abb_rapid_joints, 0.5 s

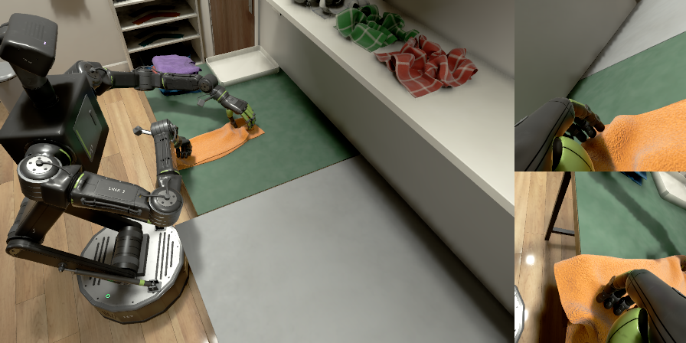R joints 71 12 -87 112 61 -73 25, 316 90 828, -5 -20 -98, 27 94 -21, 54, tips 15 14 124, 21 83 126, 4 82 126, -13 80 121, -28 81 109. L joints 35 49 -34 90 70 -43 -15, 585 257 831, 27 -18 -95, -80 51 -32, 57, tips 14 -11 124, 21 -82 125, 4 -82 125, -13 -83 122, -27 -85 109. Torso joints 365. Base. Camera 540 -831 1803, 6 65 -76, 100 -10 0
T_ROB_R: MoveAbsJ [70.6,12.2,-87.4,112.2,61.1,-72.8,25.4], vmax, fine, tool0;
T_ROB_R: g_MoveTo 53.7;
T_ROB_R: Set_thumb [15.4,13.9,124.2];
T_ROB_R: Set_index [20.9,82.9,125.6];
T_ROB_R: Set_middle [4.3,82.3,125.7];
T_ROB_R: Set_ring [-12.6,79.7,121.3];
T_ROB_R: Set_little [-27.8,81.5,108.9];
T_ROB_L: MoveAbsJ [35.3,48.8,-34.1,90.2,70.0,-43.2,-15.1], vmax, fine, tool0;
T_ROB_L: g_MoveTo 56.6;
T_ROB_L: Set_thumb [14.5,-10.6,124.1];
T_ROB_L: Set_index [20.6,-82.2,125.4];
T_ROB_L: Set_middle [3.7,-82.2,125.2];
T_ROB_L: Set_ring [-12.5,-82.8,121.8];
T_ROB_L: Set_little [-27.4,-84.6,109.1];
Set_torso [364.5];
Set_base [0.0,0.0,0.0];

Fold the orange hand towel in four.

T_ROB_R: MoveAbsJ [71.2,14.4,-88.4,115.0,61.3,-72.5,26.5], vmax, fine, tool0;
T_ROB_R: g_MoveTo 49.5;
T_ROB_R: Set_thumb [15.4,14.0,124.2];
T_ROB_R: Set_index [20.8,78.4,124.5];
T_ROB_R: Set_middle [4.3,78.9,125.2];
T_ROB_R: Set_ring [-12.4,79.0,122.0];
T_ROB_L: MoveAbsJ [33.4,50.2,-33.5,92.1,70.3,-42.0,-14.8], vmax, fine, tool0;
T_ROB_L: g_MoveTo 62.2;
T_ROB_L: Set_thumb [14.9,-4.6,124.0];
T_ROB_L: Set_ring [-12.2,-82.9,122.0];
T_ROB_L: Set_little [-27.5,-84.4,109.5];
Set_base [-0.1,-0.1,0.0];
